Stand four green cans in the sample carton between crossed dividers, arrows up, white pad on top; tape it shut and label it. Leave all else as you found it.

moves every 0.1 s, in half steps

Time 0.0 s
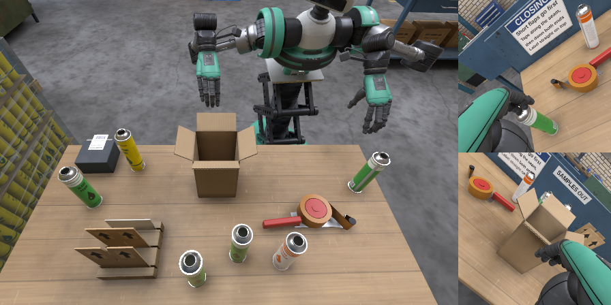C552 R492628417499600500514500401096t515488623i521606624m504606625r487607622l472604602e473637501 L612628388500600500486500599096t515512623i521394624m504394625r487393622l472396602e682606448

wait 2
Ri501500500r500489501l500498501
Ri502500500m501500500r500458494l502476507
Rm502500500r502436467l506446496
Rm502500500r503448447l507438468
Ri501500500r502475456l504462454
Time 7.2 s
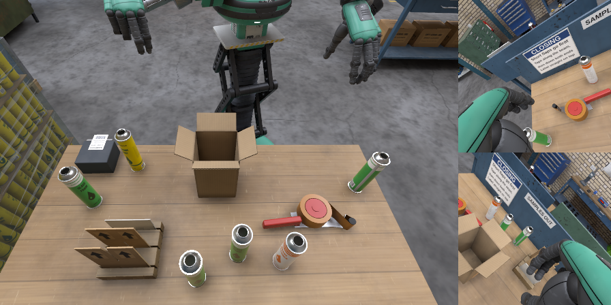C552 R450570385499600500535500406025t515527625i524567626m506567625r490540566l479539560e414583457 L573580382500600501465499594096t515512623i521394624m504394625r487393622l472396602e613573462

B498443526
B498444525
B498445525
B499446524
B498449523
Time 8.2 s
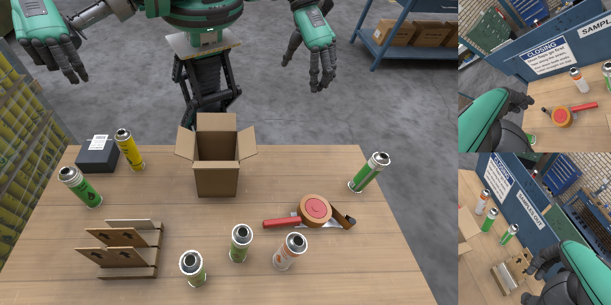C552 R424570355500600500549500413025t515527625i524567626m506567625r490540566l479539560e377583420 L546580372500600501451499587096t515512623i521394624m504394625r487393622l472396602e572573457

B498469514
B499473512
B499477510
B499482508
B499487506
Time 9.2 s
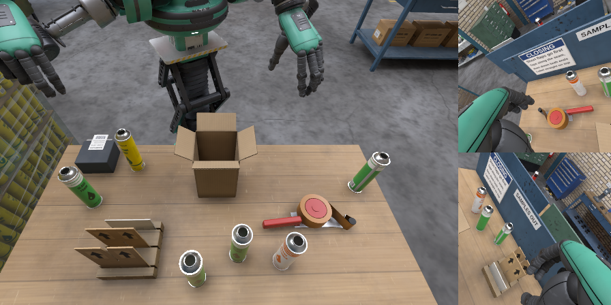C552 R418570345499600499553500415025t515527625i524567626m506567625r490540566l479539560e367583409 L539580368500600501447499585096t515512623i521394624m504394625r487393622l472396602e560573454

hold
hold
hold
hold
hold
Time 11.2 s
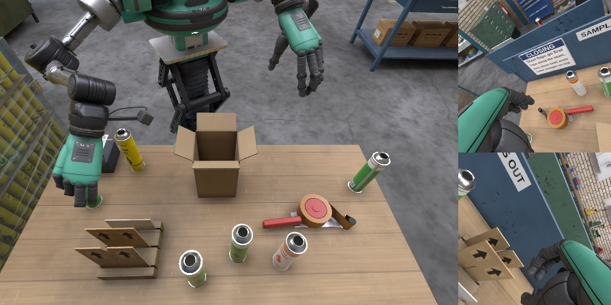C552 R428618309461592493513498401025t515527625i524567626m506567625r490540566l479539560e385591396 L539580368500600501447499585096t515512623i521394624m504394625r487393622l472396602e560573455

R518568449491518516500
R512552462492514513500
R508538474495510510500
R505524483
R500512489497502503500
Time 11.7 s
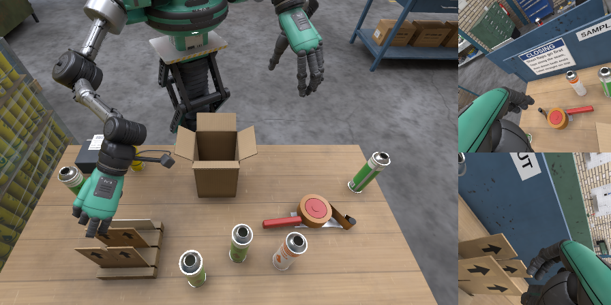C552 R431630300450587494502494400025t515527625i524567626m506567625r490540566l479539560e399597392 L539580368500600501447499585096t515512623i521394624m504394625r487393622l472396602e560573455

R501506496498502501500
hold
hold
R498500501
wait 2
R504518501501498502500t500502500i500498500m500499500
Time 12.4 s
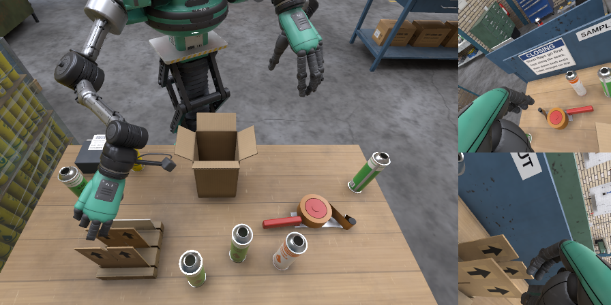C552 R431631299450586493502493400025t515527625i524567626m506567625r490540566l479539560e400597392 L539580368500600501447499585096t515512623i521394624m504394625r487393622l472396602e560573455

R507536502503498503500t500504499
R507544502t500508498i499496499m500496499r500500498l500500498
R504538501t500501500i500499500m500499500r500500499l501500500
R500534500500498500500t500504499i500497499m500498499r500500499l500500499
R500530500t500498501i500499500m500499500r500500501l500500501
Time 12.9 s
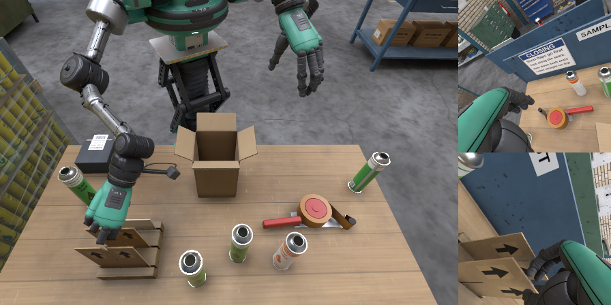C552 R432640299449586494503495400018t515531624i524564625m506565625r490540565l479539559e402600393 L539580368500600501447499585096t515512623i521394624m504394625r487393622l472396602e560573455

R500522500t500502500i500496500m500496500
R501514502t500501501
Rt500503500i500496500m500496500
Rt500503500i500495500m500496500
R500498500t500504500m500496500
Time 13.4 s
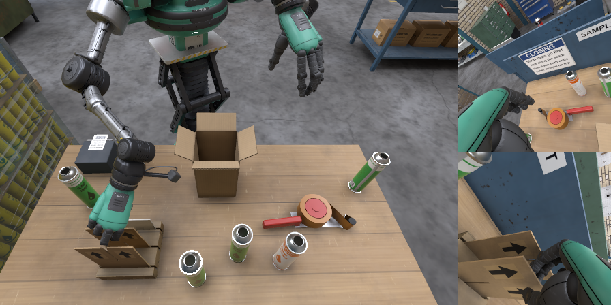C552 R432643299449586494503495400010t515534624i524559625m506560625r490540566l478539560e402601394 L539580368500600501447499585096t515512623i521394624m504394625r487393622l472396602e560573455

Ri500495500m500496500
Rt500503500i500495500m500496500
Rt499504500i500495500m500496500
Ri500496500m500496500
Rt499500500i500499500m500498500
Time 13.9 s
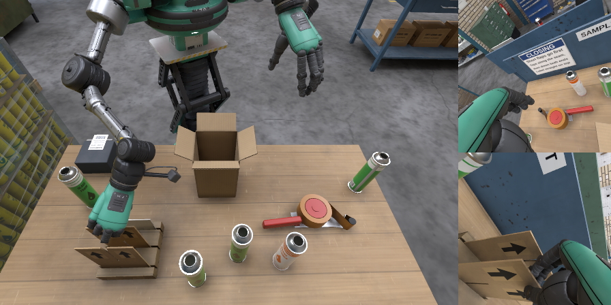C552 R432643299449586494503495400001t515538625i524553626m506554625r490540566l478539560e402601393 L539580368500600501447499585096t515512623i521394624m504394625r487393622l472396602e560573455

Rt501505498i499497498m500499499r500500499l501500499
Rt502511496i498495498m500497498r500500497l501500497
Rt502515494i498493497m500495497
R500496500r500500497l501500497
R500488500t501513495i498492497r500500497l501501497
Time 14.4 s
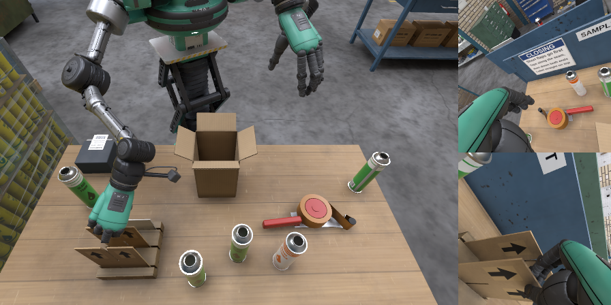C552 R432643299449586494503495400000t515539624i523552626m506553625r490540563l479539557e402601393 L539580368500600501447499585096t515512623i521394624m504394625r487393622l472396602e560573455

R500472500
R500452500r500500497l500500498
R500438500r500500497l500500498
R500432500
R500422500500494500500e486474490
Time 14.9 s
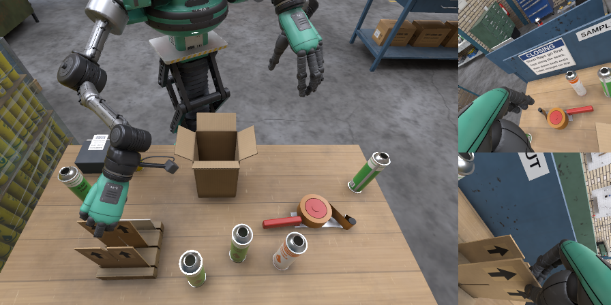C552 R433632299449586494503495400000t515539624i523552626m506553625r490540559l479540553e401598392 L539580368500600501447499585096t515512623i521394624m504394625r487393622l472396602e560573455

R500408500500484500500i499492497r500501498l500501498e476468492
R498392501500476500500e468462494
R499386503500472500500
R499384503500470500500i498493497m499494497r499501499l500501499
R499386503502470499500
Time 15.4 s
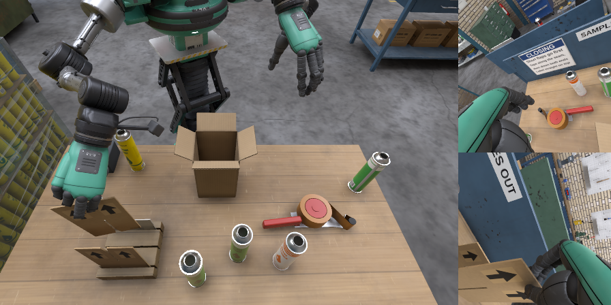C552 R432606299451586483523494403000t515539624i524552625m506553625r490541557l478541551e394589390 L539580368500600501447499585096t515512623i521394624m504394625r487393622l472396602e560573455

R500394500502468499500
R499414498500464500500t502513496r500502499
R498440494499462498500
R497468492499462498500
R499486490499462498500
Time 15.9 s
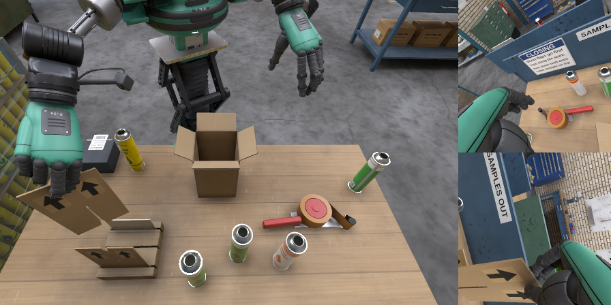C552 R433587298459586469552495415000t515539624i524552625m506553625r490543556l478541551e390583390 L539580368500600501447499585096t515512623i521394624m504394625r487393622l472396602e560573455

R498496488499460498500
R497500486501460497500
R495500487499460498500
R496500489500462500500
R496498489500462500500
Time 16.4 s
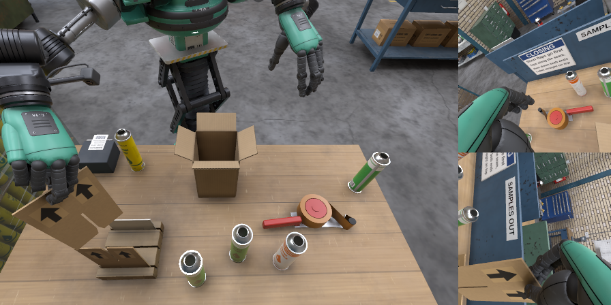C552 R432586295472586457578494438000t515539624i524552625m506553625r490543556l478541551e386582392 L539580368500600501447499585096t515512623i521394624m504394625r487393622l472396602e560573455

R497496486499460498500
R497498486499460498500
R497500486500460500500
R498498488500460500500
R497498486499460498500
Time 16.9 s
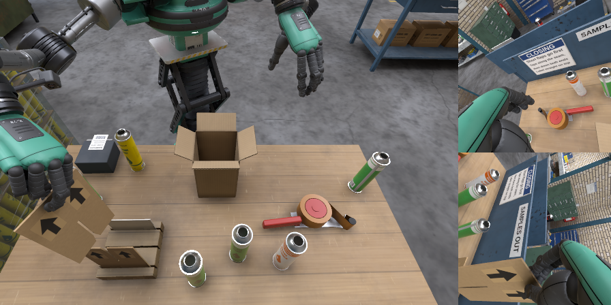C552 R433586291489586451595494468000t515539624i524552625m506553625r490543556l478541551e389581390 L539580368500600501447499585096t515512623i521394624m504394625r487393622l472396602e560573455

R495498487499460498500
R495498487500464500500
R499498490500470500500
R499500492500476500500
R498500494500482500500
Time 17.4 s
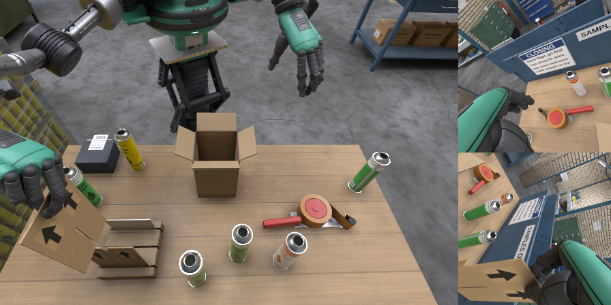C552 R432586288505586450600493497000t515539624i524552625m506553625r490543556l478541551e397576385 L539580368500600501447499585096t515512623i521394624m504394625r487393622l472396602e560573455

R499498496500488500500
hold
R500498500501498502500
hold
hold
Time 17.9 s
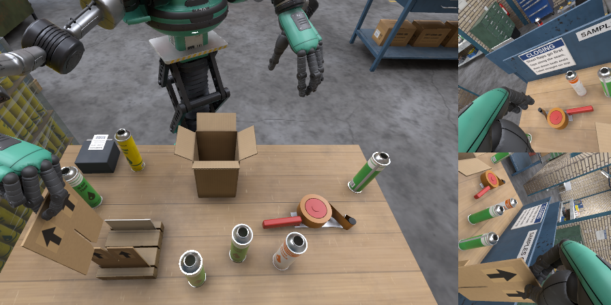C552 R432586287507587450600493503000t515539624i524552625m506553625r490543556l478541551e399573384 L539580368500600501447499585096t515512623i521394624m504394625r487393622l472396602e560573455

R500510506497500497500
R500520513494500494500
R498528513494500494500
R497526510496500495500
R499528504
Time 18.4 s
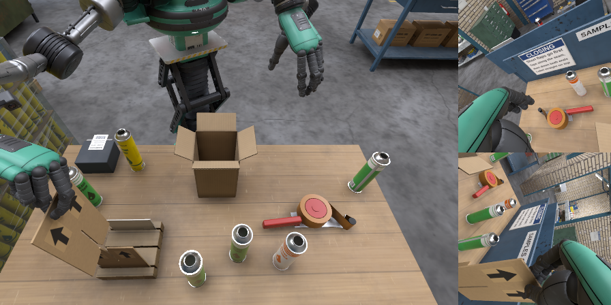C552 R433590289510584447599490503000t515539624i524552625m506553625r490543556l478541551e394580387 L538580368500600501447499585096t515512623i521394624m504394625r487393622l472396602e560573455

R501530502
R500530500
R500530500
R500530500
R500528500
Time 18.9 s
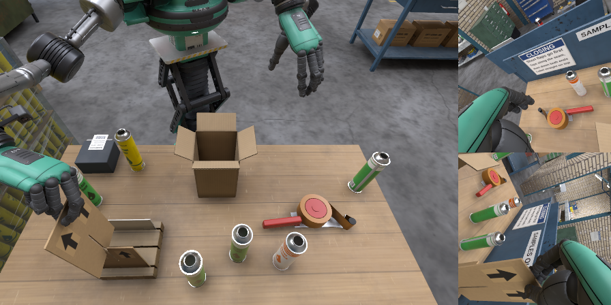C552 R433598289511584447599490503000t515539624i524552625m506553625r490543556l478541551e393583389 L539580368500600501447499585096t515512623i521394624m504394625r487393622l472396602e560573455

R500518500
hold
R500500500
hold
hold
R498522501
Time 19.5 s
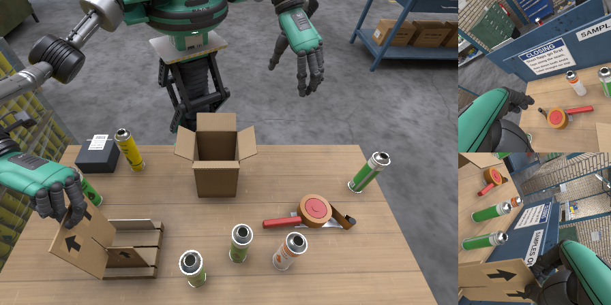C552 R433601289511584447599490503000t515539624i524552625m506553625r490543556l478541551e393584389 L539580368500600501447499585096t515512623i521394624m504394625r487393622l472396602e560573455

R500546500
R499572498
R499584498
R499594498e503526508
R499590498
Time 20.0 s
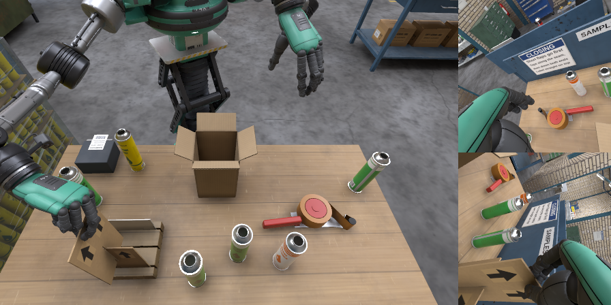C552 R433618288511584447599489504000t515539624i524552625m506553625r490543556l478541551e394590391 L539580368500600501447499585096t515512623i521394624m504394625r487393622l472396602e560573455

R497578499500500500500
R498562501
R500542500
R500528500t502510497i498494498m500496499
R500514500t501503499i499498499m500499499
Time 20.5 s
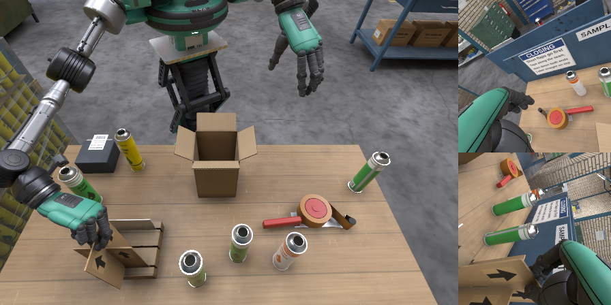C552 R432633288511584447599489504000t515539624i524552625m506553625r490543556l478541551e396594392 L539580368500600501447499585096t515512623i521394624m504394625r487393622l472396602e560573454

Rt500499500i500501500m500501500
Rt500499500
Rt500498500i500502500m500502500
Rt500498500i500502500m500503500
Rt500494500i500507500m500506500r500499501l500499501
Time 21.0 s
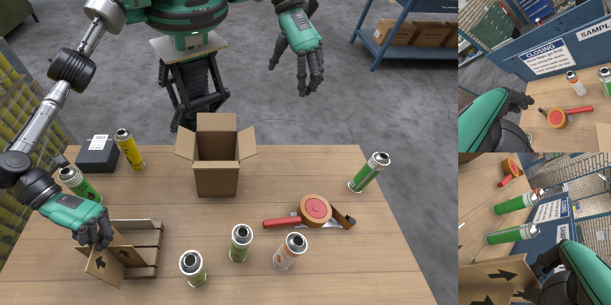C552 R432634288511584447599489504003t515537624i524554626m506556625r490543556l478541551e396594392 L539580368500600501447499585096t515512623i521394624m504394625r487393622l472396602e560573454

R500498500t500491500i500511500m500509500r500499502
Rt500493500r500498506l500499504
Rr500499504l501499504
Rr500499503l501499506
Rr500498503
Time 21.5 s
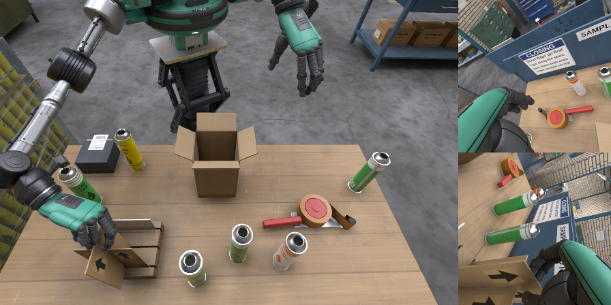C552 R432633288511584447599489504021t515529624i524565626m506565625r490541561l478540555e396594392 L539580368500600501447499585096t515512623i521394624m504394625r487393622l472396602e560573454

Rr500498503l500499504
Rr500499503l500500502
hold
Rr500501501
Rr500501501
Rr500501501
R500490500
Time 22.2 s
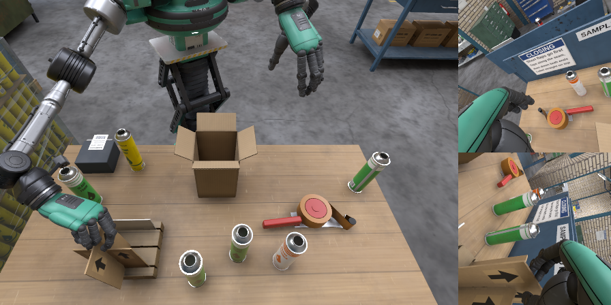C552 R432633288511584448599489504022t515528624i524565626m506565625r490540565l478539559e396594392 L539580368500600501447499585096t515512623i521394624m504394625r487393622l472396602e560573454

R500474500r500500501
R500458500502504499500
R497450499503512497500
R496458499504522494500
R494476500504532494500
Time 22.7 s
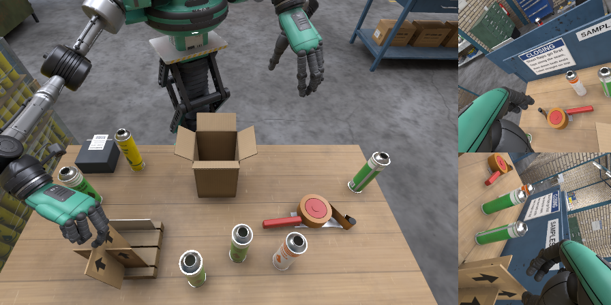C552 R432624288507586449599487493022t515528624i524565626m506565625r490540566l478539559e393593393 L539580368500600501447499585096t515512623i521394624m504394625r487393622l472396602e560573454

R494492500504538494500
R494498500506538494500
R494498500506538494500
R493498498506538494500
R493498498506540492500
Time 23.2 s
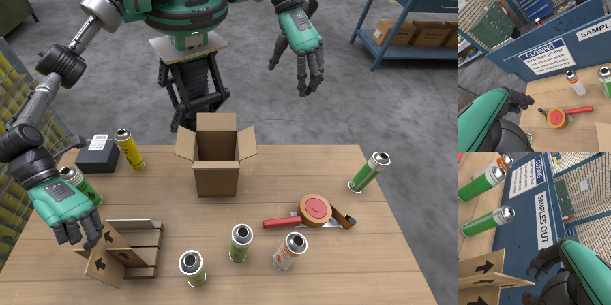C552 R429624288495588453590483459022t515528624i524565626m506565625r490540566l478539559e386594397 L539580368500600501447499585096t515512623i521394624m504394625r487393622l472396602e560573454

R493500498506540492500
R493500498506538494500
R493498498506538494500
R493498498506538494500
R494500500506540494500
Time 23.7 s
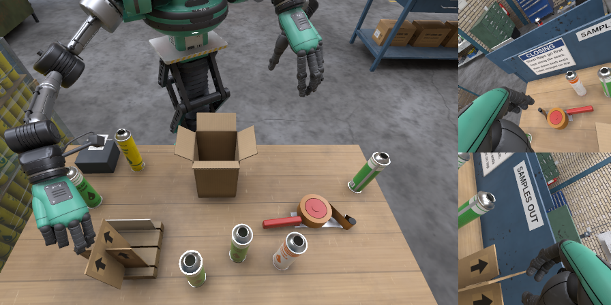C552 R427624287486591461570482431022t515528624i524565626m506565625r490540566l478539559e385595399 L539580368500600501447499585096t515512623i521394624m504394625r487393622l472396602e560573454

R493500498506540494500
R493498498506538494500
R491498499506538494500
R493498498506540494500
R493498498506540494500
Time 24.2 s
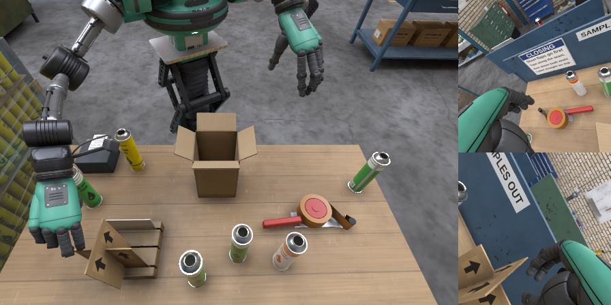C552 R425624287480594472541483410022t515528624i524565626m506565625r490540566l478539559e388597398 L539580368500600501447499585096t515512623i521394624m504394625r487393622l472396602e560573454

R492498496506538494500
R493500498507538495500
R490500497507538495500
R493514498505534496500t500503500i500498500
R493538498505528496500t501507498i500496499m500498499r500500498l501500499e518506496
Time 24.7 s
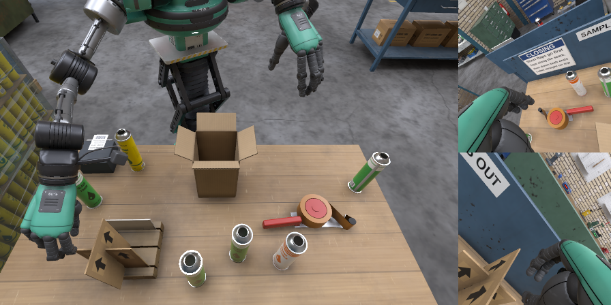C552 R423626287478596484510486401020t515530624i524564626m506565625r490540566l478539559e395598395 L539580368500600501447499585096t515512623i521394624m504394625r487393622l472396602e560573454

R496560501503518497500t500502500i500499500m501500500r500501500l501500500
R496570501t500498500
R501570502500502500500m500500501r500500501l500500501
R500558500
R500540500t500504500i500495500m500496500
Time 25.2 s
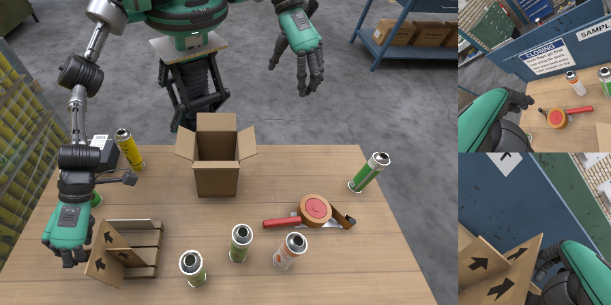C552 R422641287478597487504488401020t515529624i524564626m506564625r490540566l479539560e397601396 L539580368500600501447499585096t515512623i521394624m504394625r487393622l472396602e560573454

R501522502m500495500
R499510503i500494500m500495500
Rt500503500i500494500m500495500
R500498500t500503500i500494500m500495500
Ri500494500m500495500
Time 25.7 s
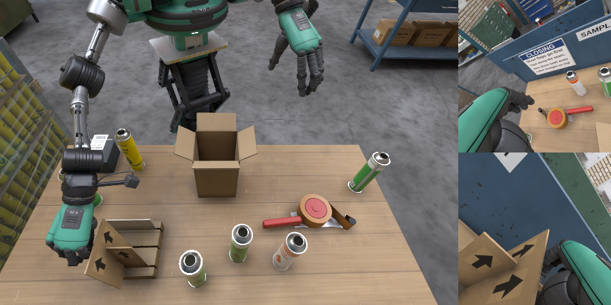C552 R422643287478597487504487401005t515535624i524554626m506556625r490540566l479539560e398602396 L539580368500600501447499585096t515512623i521394624m504394625r487393622l472396602e560573454

Rt500503501i500495500m500495500
Rt500503501m500495500
Rt500504500
Rt500505498i499495498m500498499
Rt501511496i498493497m499496497r500500498l500500498
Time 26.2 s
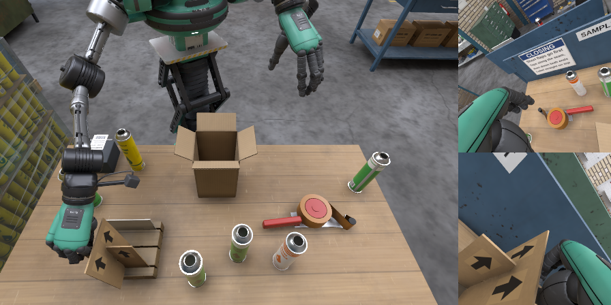C552 R422643287478597487504487401000t515537625i524551626m507552626r490540566l479539560e398602396 L539580368500600501447499585096t515512623i521394624m504394625r487393622l472396602e560573454

R500498500t502517493i497490496m499493495r500500497 L500496500
R500478500t502517493l501500497 L500476500e504476501
R500458500t502517493i497490496m500493496r500500497 L498454501e506454500
R498446501t502517494r500500497l501501497 L501446502e506444500
R500444500m499493497 L499454503e505452502
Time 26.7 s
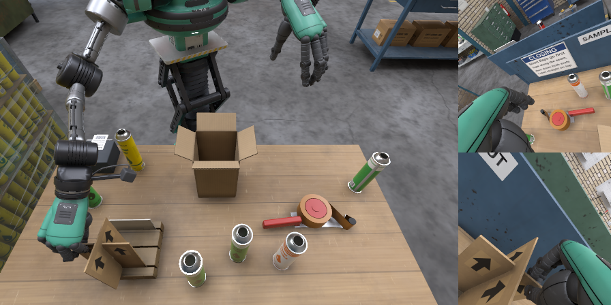C552 R422636287478597487504487401000t515538624i523551626m507551624r490540561l479540555e397601395 L539572368500600501446499584096t515512623i521394624m504394625r487393622l472396602e561566454

R500430500r500500497l500500498 L501466502e503464501
R502414499r500500497l500500498 L500478500e503472503
R503398501 L500486500e503478503
R509390507500498500500r500501498l500501498 Le503484503
R521392522500494500500 L501496502
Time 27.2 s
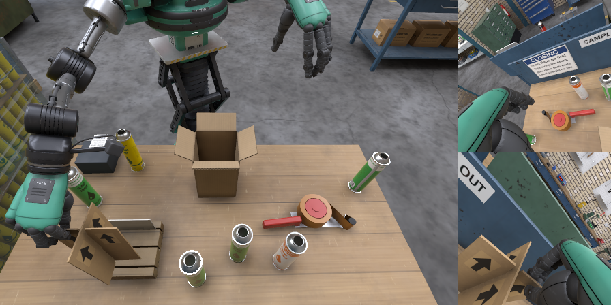C552 R423612288478597486505487401000t515538624i523551626m506551625r491540558l479541553e396594392 L539568368500600501447499584096t515512623i521394624m504394625r487393622l472396602e562559455

R536402540502492499500
R549412555502490499500r499501499l500501499
R555416559503488501500
R557420560503488501500
R558420562502488499500r500501499
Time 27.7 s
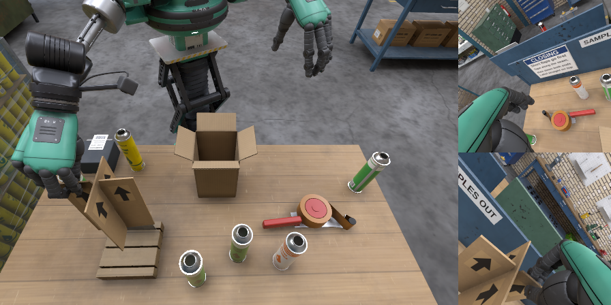C552 R435590302479597485514488402000t515538624i523551626m506551625r490542557l478542552e396590390 L539567368500600501447499584096t515512623i521394624m504394625r487393622l472396602e562559455

R558422562502488499500
R558422562502488499500
R559426566503486501500
R563430569503486501500
R568442573504486499500
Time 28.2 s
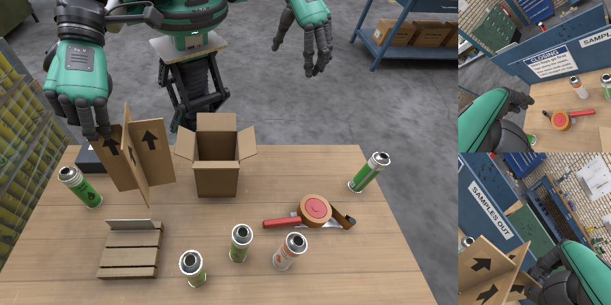C552 R450572319480597483525489404000t515538624i523551626m506551625r490542556l478542551e402586386 L539567368500600501447499585096t515512623i521394624m504394625r487393622l472396602e562559455

R572456578504486499500
R575474582502486499500e532492489
R576490583502488499500e520490491
R577508585502488499500e506484494
R574520584502488499500e498480494
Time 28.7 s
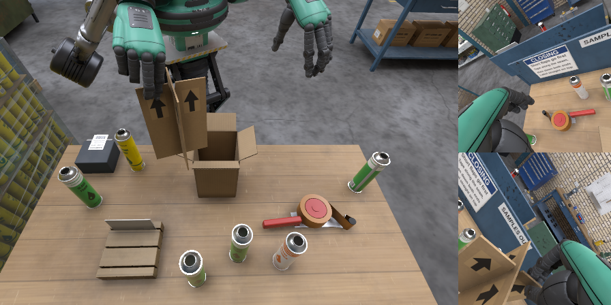C552 R469569340482597482536489407000t515538624i523551626m506551625r490542556l478542551e408583384 L539567368500600501447499585096t515512623i521394624m504394625r487393622l472396602e562559455

R574526584502486499500e500476494
R574530582504488501500e506478492
R565526570504490499500e514480493
R552522558504492499500e517486494
R539516544502492499500e513490495
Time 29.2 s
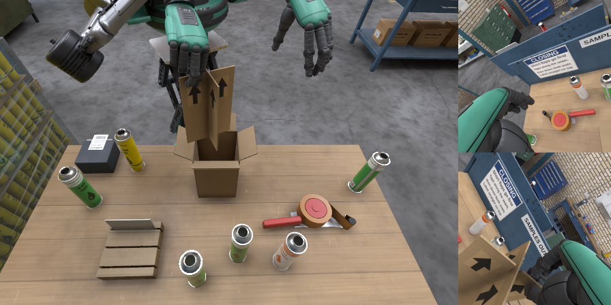C552 R484575358484597482544491411000t515538624i523551626m506551625r490542556l478542551e410578382 L539567368500600501447499585096t515512623i521394624m504394625r487393622l472396602e562559455

R528512531e511492496
R517506517502498499500e503492497
R508502510502498499500e499492498
R503500503e497494499
hold
